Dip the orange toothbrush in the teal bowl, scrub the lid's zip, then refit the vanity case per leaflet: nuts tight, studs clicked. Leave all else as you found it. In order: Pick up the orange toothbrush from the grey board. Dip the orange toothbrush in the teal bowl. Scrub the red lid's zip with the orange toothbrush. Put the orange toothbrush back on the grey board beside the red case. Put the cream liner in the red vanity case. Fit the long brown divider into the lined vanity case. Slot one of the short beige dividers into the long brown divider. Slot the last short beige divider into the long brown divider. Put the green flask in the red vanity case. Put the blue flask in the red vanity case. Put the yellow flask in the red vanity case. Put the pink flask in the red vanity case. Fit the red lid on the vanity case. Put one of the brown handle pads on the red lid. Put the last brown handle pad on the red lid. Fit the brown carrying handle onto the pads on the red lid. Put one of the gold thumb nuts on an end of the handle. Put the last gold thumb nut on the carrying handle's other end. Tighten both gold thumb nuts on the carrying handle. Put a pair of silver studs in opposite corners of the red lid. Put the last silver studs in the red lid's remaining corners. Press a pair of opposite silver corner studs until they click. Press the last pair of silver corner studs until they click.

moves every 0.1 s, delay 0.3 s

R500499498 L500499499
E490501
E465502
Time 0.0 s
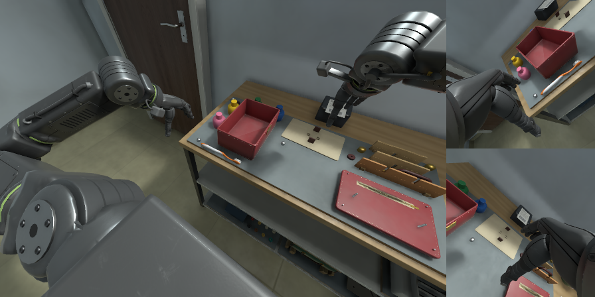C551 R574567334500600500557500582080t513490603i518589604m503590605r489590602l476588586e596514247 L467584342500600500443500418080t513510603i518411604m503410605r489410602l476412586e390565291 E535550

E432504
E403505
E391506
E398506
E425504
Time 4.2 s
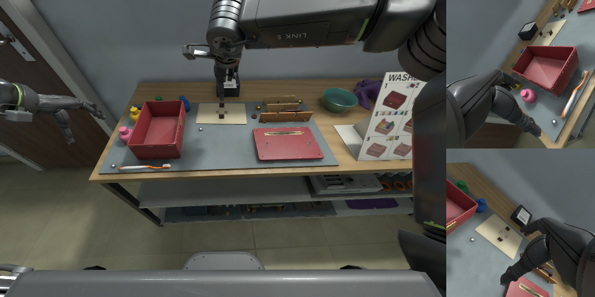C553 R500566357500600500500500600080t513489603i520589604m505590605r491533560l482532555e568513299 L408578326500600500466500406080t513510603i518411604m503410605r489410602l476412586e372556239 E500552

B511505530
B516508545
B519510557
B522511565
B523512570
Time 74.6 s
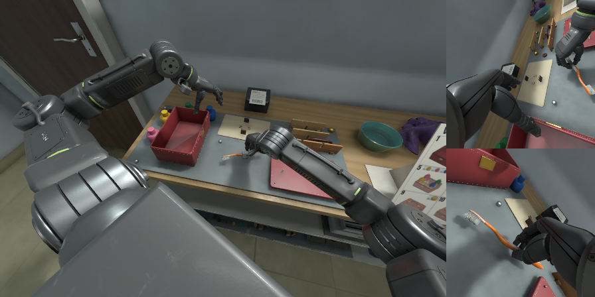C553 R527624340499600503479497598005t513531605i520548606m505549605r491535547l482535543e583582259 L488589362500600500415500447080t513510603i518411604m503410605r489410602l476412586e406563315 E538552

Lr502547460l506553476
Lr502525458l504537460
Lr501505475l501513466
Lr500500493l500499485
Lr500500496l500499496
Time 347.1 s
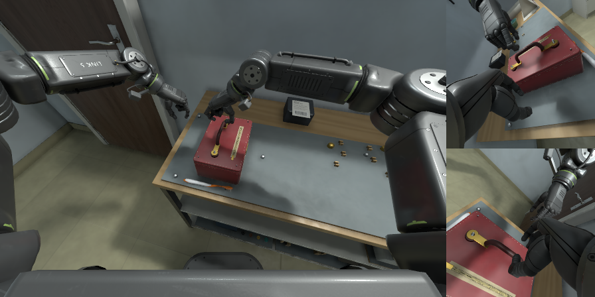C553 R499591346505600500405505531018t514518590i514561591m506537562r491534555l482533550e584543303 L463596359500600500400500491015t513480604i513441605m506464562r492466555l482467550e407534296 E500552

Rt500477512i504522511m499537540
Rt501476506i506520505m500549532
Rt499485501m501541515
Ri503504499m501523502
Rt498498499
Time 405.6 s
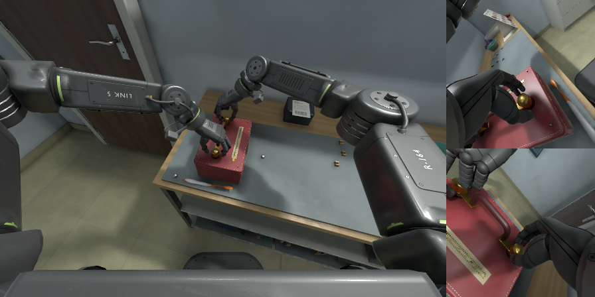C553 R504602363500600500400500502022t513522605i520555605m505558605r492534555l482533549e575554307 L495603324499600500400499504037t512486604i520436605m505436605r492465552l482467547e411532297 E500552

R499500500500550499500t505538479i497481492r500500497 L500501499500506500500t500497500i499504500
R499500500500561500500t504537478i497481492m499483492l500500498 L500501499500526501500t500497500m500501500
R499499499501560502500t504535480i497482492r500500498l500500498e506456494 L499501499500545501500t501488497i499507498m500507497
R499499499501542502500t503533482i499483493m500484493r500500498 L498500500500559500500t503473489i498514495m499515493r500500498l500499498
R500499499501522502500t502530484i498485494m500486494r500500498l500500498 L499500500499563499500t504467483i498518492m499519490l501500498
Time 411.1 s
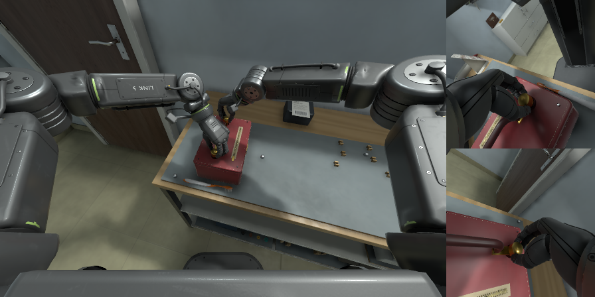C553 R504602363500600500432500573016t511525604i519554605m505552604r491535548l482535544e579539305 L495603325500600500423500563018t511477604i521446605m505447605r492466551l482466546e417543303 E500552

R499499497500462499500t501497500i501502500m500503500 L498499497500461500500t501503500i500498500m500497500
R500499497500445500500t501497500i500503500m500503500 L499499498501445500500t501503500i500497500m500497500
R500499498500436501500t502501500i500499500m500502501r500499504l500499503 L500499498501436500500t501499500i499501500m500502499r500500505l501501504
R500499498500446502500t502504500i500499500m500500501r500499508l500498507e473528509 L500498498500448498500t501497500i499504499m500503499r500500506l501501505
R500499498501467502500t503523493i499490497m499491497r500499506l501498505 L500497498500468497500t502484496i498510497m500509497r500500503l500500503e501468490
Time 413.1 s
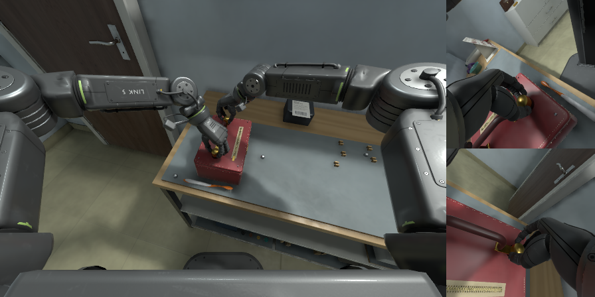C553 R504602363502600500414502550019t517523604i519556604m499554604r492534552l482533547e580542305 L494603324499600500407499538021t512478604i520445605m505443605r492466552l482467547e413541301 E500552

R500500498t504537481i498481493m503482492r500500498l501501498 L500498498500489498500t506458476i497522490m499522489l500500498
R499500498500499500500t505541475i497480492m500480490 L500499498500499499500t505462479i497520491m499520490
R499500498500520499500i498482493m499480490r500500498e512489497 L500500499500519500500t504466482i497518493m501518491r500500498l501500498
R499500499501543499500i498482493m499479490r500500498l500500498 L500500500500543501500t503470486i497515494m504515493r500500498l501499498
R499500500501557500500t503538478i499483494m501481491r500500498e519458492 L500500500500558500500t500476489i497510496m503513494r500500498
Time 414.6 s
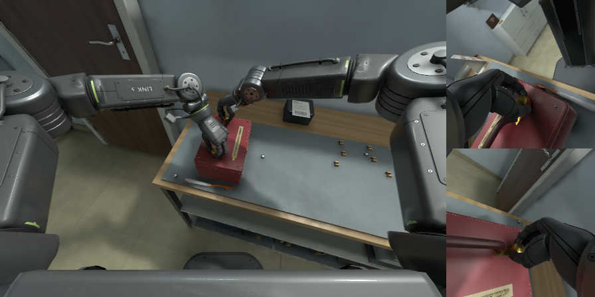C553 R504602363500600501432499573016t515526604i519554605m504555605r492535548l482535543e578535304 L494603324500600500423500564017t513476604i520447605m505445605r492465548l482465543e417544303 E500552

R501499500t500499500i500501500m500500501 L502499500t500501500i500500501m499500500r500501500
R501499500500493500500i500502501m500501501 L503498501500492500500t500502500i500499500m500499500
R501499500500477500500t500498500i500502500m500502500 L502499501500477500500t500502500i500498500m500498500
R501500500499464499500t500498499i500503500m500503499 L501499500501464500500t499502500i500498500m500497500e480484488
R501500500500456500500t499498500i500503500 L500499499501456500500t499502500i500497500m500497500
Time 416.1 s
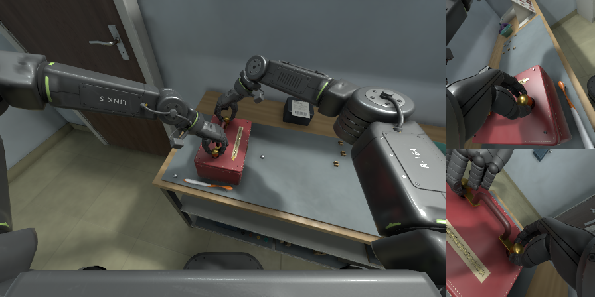C553 R504602363500600500400500499019t514523604i520555605m505556605r492533555l482532550e573553308 L495603325500600500401500486018t512477605i520446605m505446605r492466555l482467550e410527295 E500552

R500499499501556502500t502528488i498487496m500488495 L501499498499557498500t502482493i498509497m500507497
R500498499501539502500t500509497i499496499m500496499l500501500 L501499498499541498500t501494498i499503499m500503499r500500501l499500500
R500498499501518501500t500499500i500501500m500501500r500500501l499500501 L500498498499520499500t500500499i501499500m500499500
R500498499500489500500t500498500i500502500m500502500e506519502 L500498498500490500500t500501500i501499500l500500501
R500498499500465500500t501498500i500503500m500503500e510549506 L500498498500465501500t500501500i500498500m500498500
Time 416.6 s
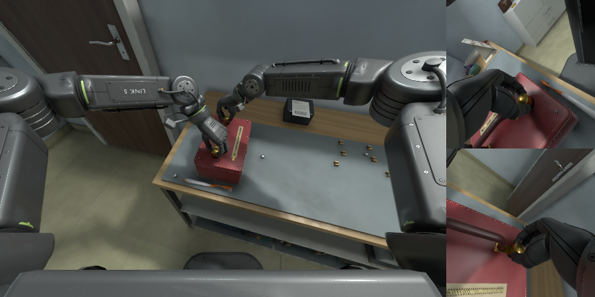C553 R504602363501600500424501565015t514525604i520553605m505554604r492534552l483533547e578538305 L495603325499600500415499553017t513475604i519445605m505446604r492467552l483467547e414542301 E500552

R501499499500447500500t500499500i500503500m500503500 L500499498501447500500t500501500i500497500m500497500
R502500499500437501500t498501500i500502501m500502501r500500502l501500502 L500499499501437500500i500499500m500498500r500500502l500500502
R501500499500445502500t498501500i500498501m501497501r500500503 L500498498500446499500t500499500e494453484
R500499498500465502500t499500500 L500497498500466498500t501480494i499509498m500509497r500499501l500500501
R500499498500484501500m500496500l500500501 L500498498t500498500i500501500m500501500r500500501l500500501
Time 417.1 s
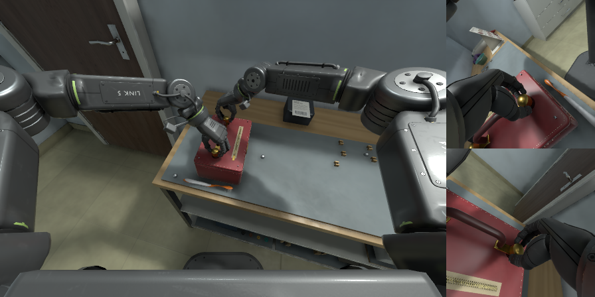C553 R504602363502600500408502539023t514521604i520556605m505558604r492534553l482533548e579544305 L495603325498600501403498525023t513478604i520442605m505443604r492467553l482467548e412540300 E500552

R500500498t501511498i499495499m500497499r500500499 L500500498t500502500i500498500m500503501
R500501499500513500500t502525492i498489496m499491496r500500498l500500498 L501500499500513500500t502485495i499507498m500506498r500500499l500500499
R500501499500537499500t503533485i497484493m499486493r500500497 L501501499500536500500t505467485i498517495m499514494r500500498
R500500499501554500500t503530487i498486494m499488494e526470491 L500501499499554500500t505466484i498517495m499514493l501500498
R500499499501560501500t503530487i497484494m500486494r500500498l501500498 L500500498499562499500t504466483i498516494m499514493r500500498l501499498
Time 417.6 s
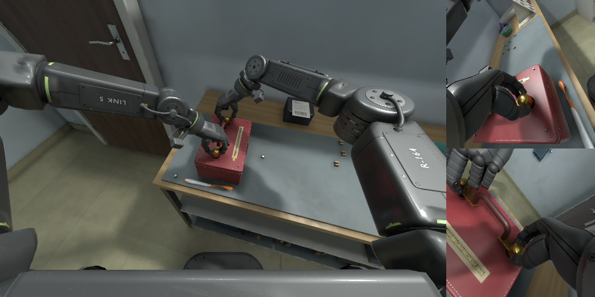C553 R504602363500600500400500499018t513523604i520553606m505555605r492534555l482533550e573553308 L495603325500600500401500486020t512477604i520443605m505445605r492467555l482467550e410527295 E500552

R500499499501555502500t502520493i498490497m500491497e502454494 L500500498499557499500t503476490i498512496m500510496l501500499
R500498499500537502500t500505499i499498500m500498500r500500501l500500501 L500499498499538499500t501495498i499503499m501503499r500500501l500500501
R500498499500513502500t500499500i500501500m499501500 L500499498500514499500t501502500i500499500m501500500
R500499499500484501500t500499500i500501500m500501500 L500499498500484500500t501502500i500499500m501499500
R500499499500461499500t500499499i500502499m500502499e504540503 L500499498500461501500t501502500i500498500m500498500
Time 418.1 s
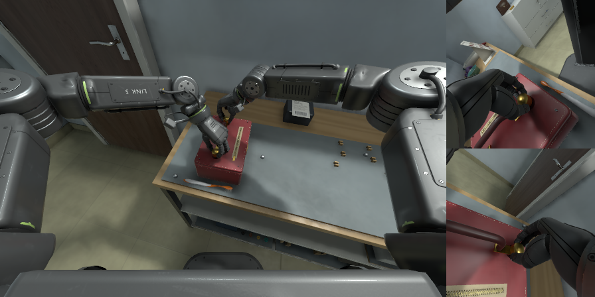C553 R504603363501600500425501566016t513525604i520553605m505554605r492534552l483533547e580541305 L495603325500600500417500555015t511473604i520445605m504446604r492466552l483467547e414542302 E500552

R500499499500444499500t500499500i500502500m500503500 L499499499500444501500t501501500i500498500m500498500
R500499499500436501500t499501500i500499500m500499500r499500502l500500502 L500499499501437500500i500500501m500499501r500500502l500500501
R500499498499449503500t500505499m500499500l500500501 L500498498500450498500t501501501i500503501m500499501
R500500497500469503500t501522493i499489497m500490497r500501500l500500499 L500497497500471497500t501496500i499501500m500501500
R500500498t504537482i497482493m499484492r500500497 L500498498500488498500t502477493i498511497m500511496r500499498l500500499
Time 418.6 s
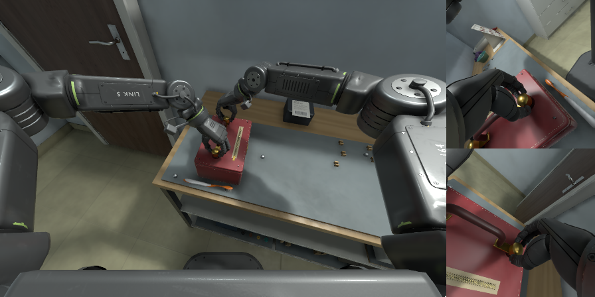C553 R504602364503600500406502535022t513522604i520556605m505557605r492534554l482533549e579546306 L495603325498600500402498521022t512477604i520442605m505443605r492466554l482467549e411539300 E500552

R500500499500497500500t505541476i497479490m499481490l501500498 L500500499500497500500t505462481i497518492m499519491r500500497l500500498
R499500499500518499500t504537479i497481492m500482491r500500498l501501498 L501501499500517501500t506460476i497521491m499519490l501500498
R499500500500541499500t504536480r500500498e522479493 L501500499500540501500t506462478m500518491r500500498l501500498e498522507
R499500499500558499500t503534482i496484493m502485493r500500498l500500498 L500500499500557500500t506464480i498519492m502514493r500500498l501499498e512545518
R500500498501563501500t503531485i498486495m497487494r500500498l500500498 L501500499499564499500t503467483i500520493m503513495r500500498l500500498
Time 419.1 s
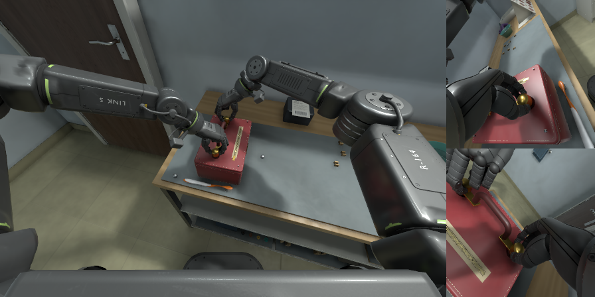C553 R504602363500600500400500500014t514526604i521553604m501553603r492534553l482533548e573555308 L495603325500600500401500487015t512474604i519445605m504447604r492466553l482467548e410528295 E500552

R500500499501551502500t501524490i499490497m497490496r500500498 L501500497498554499500t502470485i500517494m500513494r500500498l500500498
R500499499501531502500t500519493i499492498m500493498r500500498l500500498 L500500497499534499500t501474489i500514496m501511496r500500498l500500498
R500499499501514502500t500516494i499494498m501494498r500500498 Lt502479492i499510497m501509496r499500498
Rt499514496m500495499r500501498l500501498 Lt502483494i499508498m500507497r499500498l500499498
Rt500513496i499495498 L500500498t502487496i498506499m500505498r500499498
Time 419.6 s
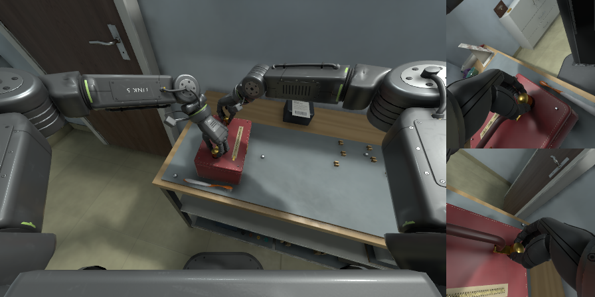C553 R504602363501600500427501568015t514525604i520553605m505554604r492534550l482534545e580541305 L495603325500600500418499557015t512473604i520445605m504447604r492466551l482467545e415542302 E500552

Rt500517495i499493498m500493497 Lt502489497i499504499m500503499
Rt501520493i498492497m500491496r500501499l500501500 Li499505499r500499499l500499499
R500500500t501517495i499493498m500493497 L500500498t502491498i499504499
R500500500500500499500t500506498i499498499m500498499 L500499498t501497500i500501500m500501500
R500499499500497499500t500499500i500501500m500501500r500499501l500499500 L500499498500497500500t500500499i500499500m500499500l500501501
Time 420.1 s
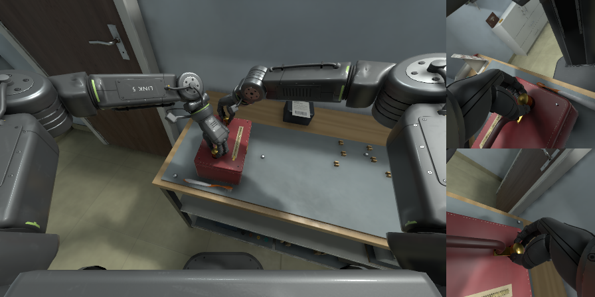C553 R504602363499600500432499573016t513525604i520553605m505554605r492535548l482534543e580538304 L495603325500600500423500563017t511475604i520445605m505446605r492466548l482466543e417544303 E500552

R500499499500480499500t500498500i500502500m500502500 L500499498500480500500t500501500i500498500r500501501
R500499499499461499500t500498500i500502500m500502500 L500500499500461500500i500498500m500498500
R501499499500445500500t500498500i500502500m500503500 L500499499500444500500t501501500i500497500m500497500
R500499499500436501500t499500501i500501501m500500501r500500503l501499503 L500499499501436500500t502500500i500501500m501499500r500500503l501501503
R500499498500446502500t499503499r500500507l501499507 L500498498500448498500t502496500m501501500r500500507l501501506
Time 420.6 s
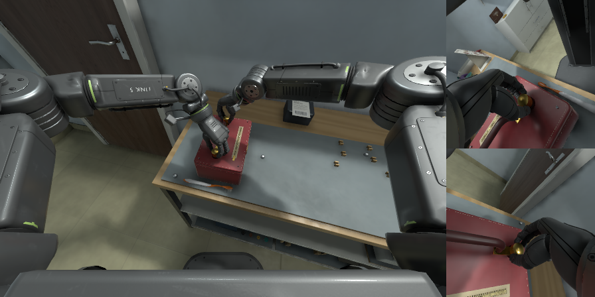C553 R504602363501600500424501565020t514522604i520555605m505556605r492534548l482534543e580539305 L495602325499600500416499554020t510477604i520443605m505445605r492466548l482466543e416543302 E500552

R500500498500467503500t501521494i498491498m500491497r500500505l501499505 L501497497500469497500t503479493i499511497m500510497r500500505l500500505
R500500498500485502500t504537482i497481493m499482492r499501501l500500501 L501498498500487498500t505464483i497518494m499517493r500499501l500499501
R500501499500496500500t506542475i497478490m499479489r500500498l500500498 L501500498t507459475i497521491m499519490r500500498l500500498
R499500499500515499500t505539477i498480491m499481490e509491497 L501500499500515501500t507463479i497518493m499516492l501500498
R499500500501539499500t504537479i498482493m500482492r500500498l501501498 L501500499500538501500t507466482i498517494m499515493r500500498l501500498
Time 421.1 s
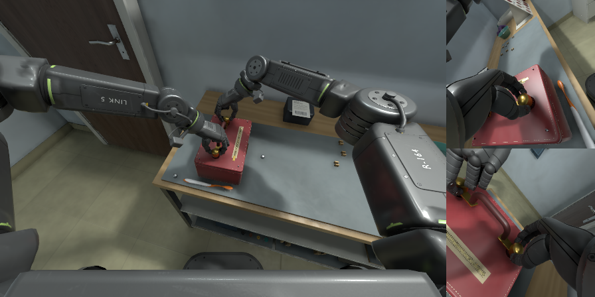C553 R504602363500600500400500501017t513525604i519554605m505555605r492534554l482533549e574554307 L495603325500600500401500487016t511475604i520445605m505446604r492466554l482467549e410529296 E500552

R499500499501556499500t502535481i497483494m502485493r500500498 L501500498500556500500t508470486i497514495m498513494r500500498l501499498
R499500498501561501500t502531485i496486495m502489495r500500498l500501498e512449492 L501499499499562499500t507476490i498511496m500510496r500500498
R499499498501554502500t501519493i498491497m501493497r500500499l500500499 L501499498499555498500t504486496i499507498m500506498r500500499l500500499
R499499498501535502500t500504499i500498499m499498499r500500501l500499501 L500498498499537498500t499497500i500502500m500501500r500500501l500501501
R499499499500510501500t501499500i500500499m499500500 L500498497499512499500t498500500i501500500m500499500
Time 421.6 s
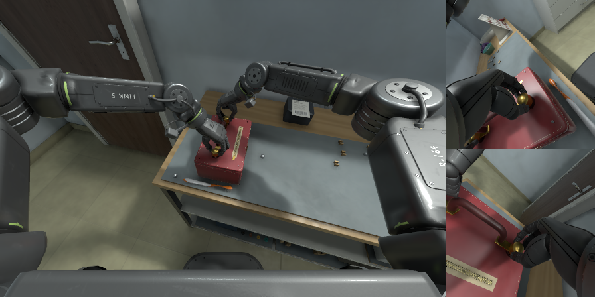C553 R504602364502600500409502541014t514526604i521554605m503552604r492534550l483534546e578549306 L495603325498600501404498527015t511474604i520445605m505447604r492466551l483466546e410537299 E500552

R499499499500481500500t501499500i500501500m499501500 L499499498500482500500t498500499i500499500m500498500
R499499499500459500500t501499500i500502500m499502500e504544505 L499499498500459500500t499500499i500498500m500498500
R500499499500443500500t501499499i500503500m500503499 L499499499501443500500t500501499i500497500m500497500
R501499499500437501500t498501500i498500501m502503501r500500504l500500504 L500499499501438499500t503500500i500502500m500499500r500500504l500500504e486453481
R500499498500451502500t498508498i498498500m504499500 L500498498500452498500t504494499m500503499
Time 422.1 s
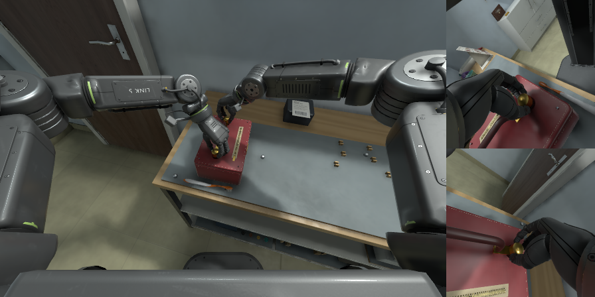C553 R504602363501600500422501562018t514523604i522555605m502553604r492534551l482533546e579537305 L495603325499600500414499550019t510476604i520444605m505445605r492466551l482467546e416543302 E500552

R499500497500471503500t501525492i497489497m503490497r500500502l500500501 L500497498500473498500t505477492i498512496m499511496r500500501l500500501
R500500498t504538481i497481493m501482492r500500498l500500498 L500498498t506463482i497519493m499518492r500500498l500500498
R500500499500499500500t505542475i497479491m499480490l501500498 L501499498500499500500t507459476i497522491m499519491
R500500499501520499500t505540476i497480492r500500498l501500498 L501500499500519500500t508461477i497520492m499516492r500500498l501500498
R500500499501543498500t504538479i497482493m498481491r500500498l501501498 L501500499500542500500t508464480i497519493r500500498l501499498
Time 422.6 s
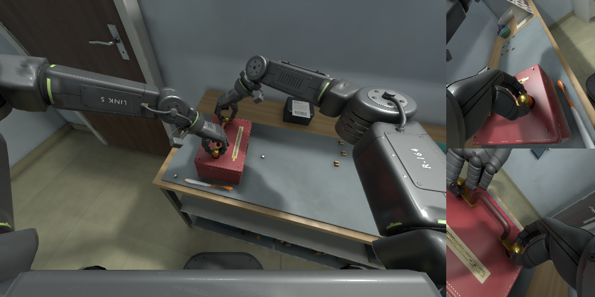C553 R504602363500600500400500500017t514525604i520554605m505554604r492534554l482533549e573553307 L495603325500600500401500486016t511474604i520445605m505447604r492466554l482467549e410528296 E500552

R500500499501557499500t503534482i498485494m496484492r500500498e523463491 L501499498500558500500t508469484i496515494m500513494r500500498
R500500499501561501500t502529487i498488496m495486494r500500498l500500498e509448492 L501499499499563499500t507475490i498512496m502509497r500500498l500500498
R500500499501549503500t501516495i499494499m497493498r500500499l500500499 L501499498499552499500t503487496i498507498m501505498r500500499l500500499
R500499498500531502500t499500500i499500500m502500500r500500501l500500501e493469497 L500498497499533499500t499500500i499500500m499501500r500500501l500500501
R500499499500504501500t500499500i499501500m504501500 L500498497500505499500t499500500i499499500m499499500
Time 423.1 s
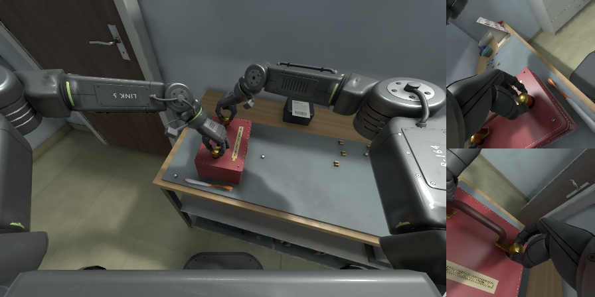C553 R504603364502600500411502545016t514525604i521553604m508554604r492534551l483534546e579548306 L495603325499600501405498530013t510473603i522445605m503448604r492466551l483466546e411538299 E500552

R499499499500476500500t500499500i499502500m503501500 L500499498500477500500t500501500i500498500m499498500l500500501
R500499499500455499500t501499500i500502500m501502500e502548506 L500499498500455500500i500498500m499498500
R501499499500441500500t500499500i500503500m501503500 L500499499500441500500t501501500i500497500m499498500
R501500499500438501500t498501500i500498501m496497501r499500504l500499504 L500499499500439499500t504500500i499504500m503501501r499500504l500501504
R500500498500454502500t499512497i499496499m496495499r499500503l500499503 L500498498500456498500t504490498i499505499m503502500
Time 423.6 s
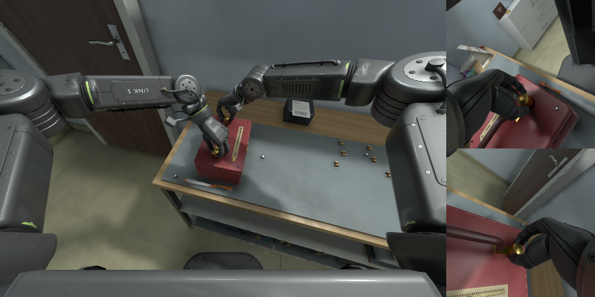C553 R504602363501600500420501560021t514522605i520555605m509556605r492534551l482534546e579538305 L495603325499600500412499548019t509476604i520443605m502446604r492466551l482467546e415543302 E500552

R499500497500475502500t502528489i498487496m496486495r500500501l500500501 L500497497500476498500t505474491i498513496m503510496r500499501l500500501
R500500498500491501500t505540478i497479491m498481490r500500498l500500498 L500498498t506462480i498519493m500516492r500500498l500500498
R500500498500502500500t504538479i498481492m499483491l501500498 L501499498500503500500t507463480i498519493m500516492l501500498
R500500499500525500500t504536481m500484492r500500498l501500498e515488496 L501499498501525500500t508466483i497518493m500515493r500500498l501500498e499509504
R500500499500547499500t503534483i497483494m500485493r500500498l501501498 L501499498500546500500t508471486i496515494m500512494r500500498l501499498e506542515
